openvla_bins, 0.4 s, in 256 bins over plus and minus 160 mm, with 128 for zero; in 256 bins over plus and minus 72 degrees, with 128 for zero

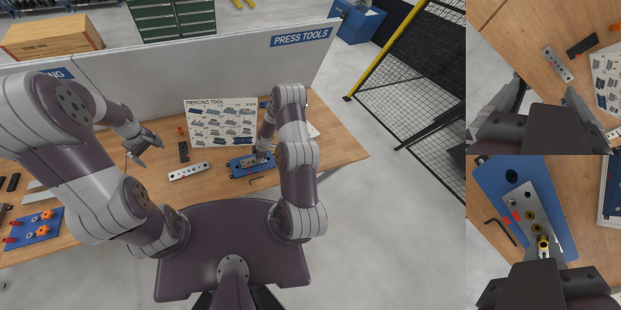R 147 19 906, -1 50 86, -3 -86 50, 22. L -331 0 637, -1 50 87, 50 -75 43, 94. Base. Camera 863, 0 -50 -86

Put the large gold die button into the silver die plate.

128 131 133 128 128 128 88 128 128 128 128 128 128 255 128 128 128
